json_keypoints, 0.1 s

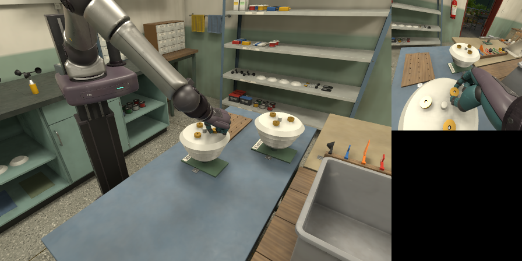R 491 305 163, -38 20 -90, 40 92 3, 10, tips 14 30 124, 16 65 126, 7 43 71, -10 40 62, -22 40 56. Base. Camera 1017 -152 577, -70 49 -51, 59 81 -3
{"arm": {"points": [536.6, 281.2, 271.9, 485.5, 291.4, 162.8, 497.2, 318.5, 163.8], "thumb": [13.8, 29.8, 123.8], "index": [15.8, 65.1, 125.7], "middle": [6.8, 43.4, 70.8], "ring": [-10.0, 40.5, 62.5], "little": [-21.6, 39.6, 56.4]}, "base": [0.0, 0.0, 0.000]}

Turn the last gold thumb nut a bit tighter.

{"arm": {"points": [529.6, 272.3, 269.9, 484.2, 296.2, 161.0, 495.6, 312.6, 161.7], "thumb": [17.2, 42.3, 120.3], "index": [17.2, 50.7, 121.2], "middle": [6.8, 43.4, 69.4], "ring": [-10.0, 40.6, 62.1], "little": [-21.0, 39.6, 55.8]}, "base": [0.0, -0.1, 0.000]}
